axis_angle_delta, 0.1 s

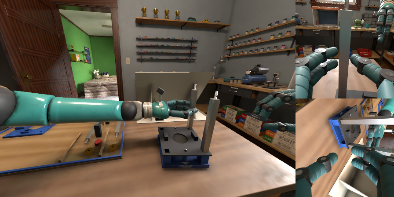R 515 -187 159, 3 81 -59, 2 59 81, 22, tips 0 -20 146, 12 19 146, -12 19 146. L 571 -6 140, 40 -92 1, -92 -40 -1, 20, tips 0 18 145, 12 -19 147, -12 -19 146. Base. Head 19 17. Camera 196 31 286, 90 32 -30, 33 -94 0

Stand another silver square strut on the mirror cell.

right position: 0.0 0.0 0.0; gripper: 2.2; thumb: 0.0 0.0 -0.1; index: 0.0 0.0 0.0; middle: 0.0 0.0 0.0
left position: 0.0 0.0 0.0; gripper: 2.3; thumb: 0.0 0.3 0.0; index: 0.0 -0.1 0.0; middle: 0.0 -0.1 0.0
base: 0.0 0.0 0.0
